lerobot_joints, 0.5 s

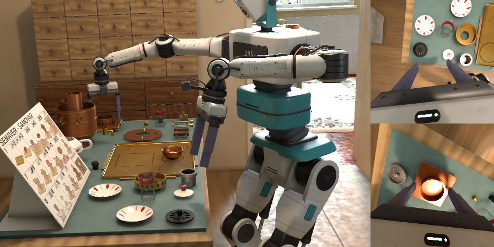R joints 93 61 -117 36 -69 77 -104, 465 -658 56, 0 0 -100, -97 24 0, 108. L joints 105 56 -103 99 91 -75 -151, 535 279 166, 25 -7 -96, -26 -97 0, 95. Torso joints 330. Base. Camera 1249 1486 675, -47 -84 -28, -87 50 -4
{"right_j1.pos": 93.2, "right_j2.pos": 61.2, "right_j3.pos": -117.4, "right_j4.pos": 36.1, "right_j5.pos": -68.9, "right_j6.pos": 77.3, "right_j7.pos": -104.1, "right_grip.pos": 84, "left_j1.pos": 105.4, "left_j2.pos": 55.7, "left_j3.pos": -102.9, "left_j4.pos": 99.5, "left_j5.pos": 91.4, "left_j6.pos": -74.8, "left_j7.pos": -151.4, "left_grip.pos": 74, "t1.pos": 329.9, "forward.pos": 0.0, "left.pos": 0.0, "turn_left.pos": 0.0}

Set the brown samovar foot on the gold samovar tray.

{"right_j1.pos": 93.3, "right_j2.pos": 61.2, "right_j3.pos": -117.4, "right_j4.pos": 36.1, "right_j5.pos": -68.9, "right_j6.pos": 77.3, "right_j7.pos": -104.1, "right_grip.pos": 57, "left_j1.pos": 105.4, "left_j2.pos": 55.7, "left_j3.pos": -102.9, "left_j4.pos": 99.5, "left_j5.pos": 91.4, "left_j6.pos": -74.8, "left_j7.pos": -151.4, "left_grip.pos": 74, "t1.pos": 330.0, "forward.pos": 0.0, "left.pos": -0.1, "turn_left.pos": 0.0}
